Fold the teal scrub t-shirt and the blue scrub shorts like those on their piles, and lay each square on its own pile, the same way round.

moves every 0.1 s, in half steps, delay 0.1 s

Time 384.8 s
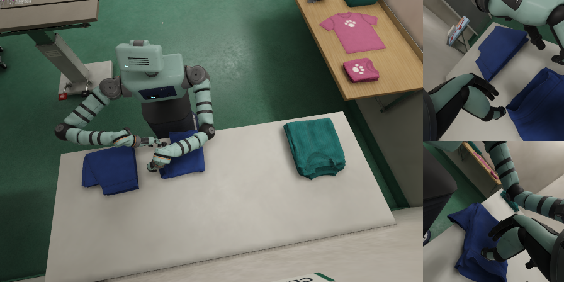C568 R418758345514599502598486515026t513520604i517559606m503559605e318720349 L427758312517598504595482527026t513480604i517441605m503442605e491740359

hold
hold
R502498502e502494500 L502498502
Re504492502 Le495496507
Re503494504 Le495494511
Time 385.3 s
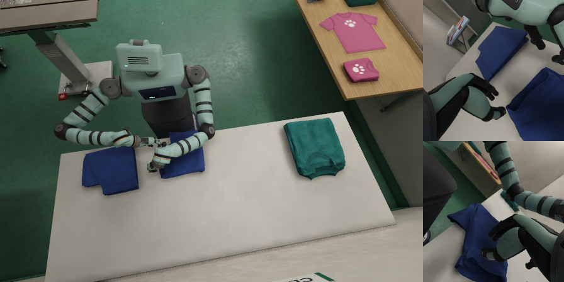C568 R418758345514599502598486515026t513520604i517559606m503559605e318719349 L427758312518598503595482527026t513480604i517441605m503442605e491740359

R502500504e505494507 L502500504e492490515
Re505490509 Le490486519
Re505488511 Le489482521
Re507488513 Le489478523
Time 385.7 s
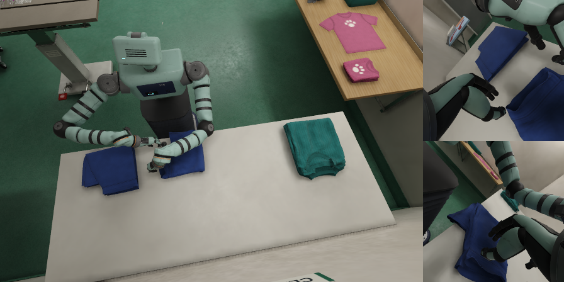C568 R418758345514599502598486515026t513520604i517559606m503559605e318717351 L427758312517598504595482527026t513480604i517441605m503442605e489737362

Re507486513 Le487476523
Re507484513 Le487476523
Re508486513 Le487474521
Re508486513 Le487472521
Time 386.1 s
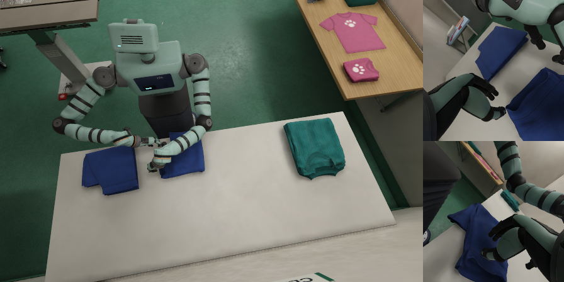C568 R418758345514599503598486515026t513520604i517559606m503559605e319713354 L427758312518598504595482527026t513480604i517441605m503442605e487732367

Re508484513 Le487472521
Re508484513 Le486470518
Re508484513 Le486468518
R502496502e508484513 L502496502e486468516
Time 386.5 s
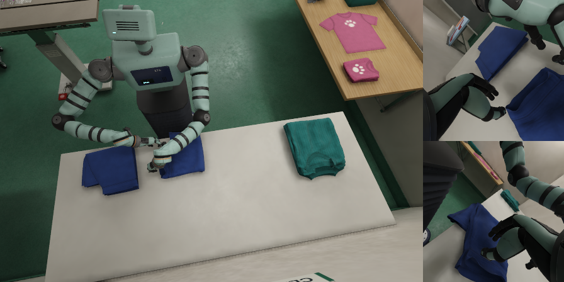C568 R418758345514599503598486515026t513520604i517559606m503559605e320709358 L427758312517598504595482527026t513480604i517441605m503442605e484724372

Re509486511 Le488472515
Re507490509 Le489476511
Re505492507 L502496502e491482507
Re505494505 Le493486505
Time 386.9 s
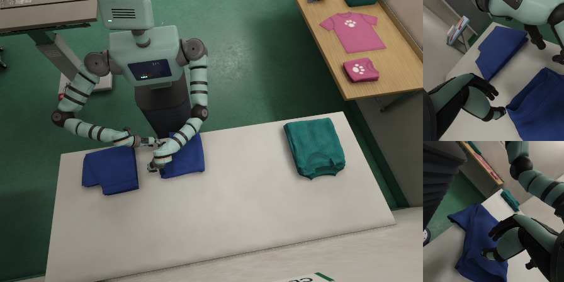C568 R418758345514599503598486515026t513520604i517559606m503559605e322706360 L427758312518598504595482527026t513480604i517441605m503442605e482719374

R502494502
hold
hold
hold
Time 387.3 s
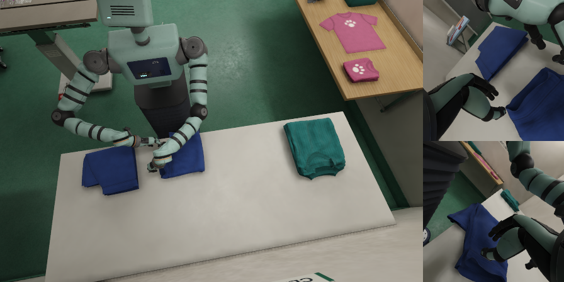C568 R418758345514599502598486515026t513520604i517559606m503559605e322705360 L427758312518598504595482527026t513480604i517441605m503442605e481718375

hold
R506496501500506500500t500495500i500505500m500505500 L512492503498498504500t500505500i500495500m500495500
R512494499500512500500t500489500i500510500m500511500 L524492503497496506500t500511500i500490500m500489500
R520490498498518498500t500489500i500511500m500511500 L536492500497494508500t500512500i500489500m500489500
R525490495498524498500 L543490497495494509500
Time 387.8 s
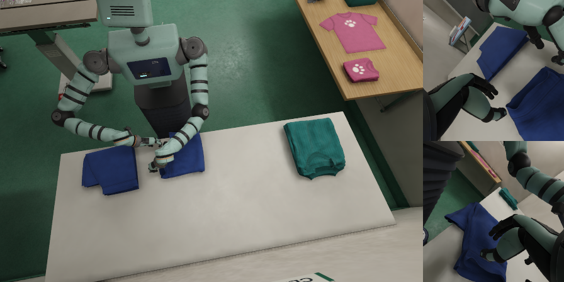C568 R420757344514599502599486509039t513514605i517565606m503566605e323705360 L430757312515599503595485529039t513486604i517435605m503435605e486720377

R527492495498526500500 L549490498495492511500t500504500
R527492495498530498500 L551490498494490513500
R527492493498530498500 L553492498494490513500
R527492495498530498500 L550492500494492513500
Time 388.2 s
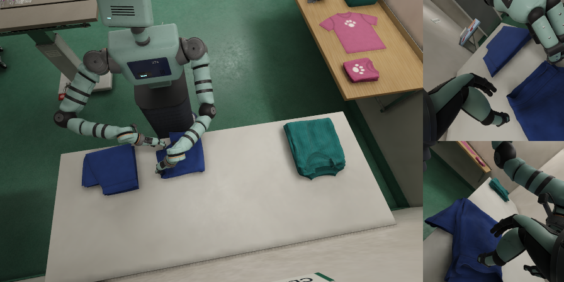C568 R425756343515599498598485490049t513509604i517570606m503570605e325707359 L439756311507600499593494535050t513492604i517430605m503430605e493723380

R527494495498532498500 L548494500494492513500
R527494495498532498500 L548494500494490513500
R525494497498530498500 L548494500496490514500
R525494497498530498500 L546494500496492514500
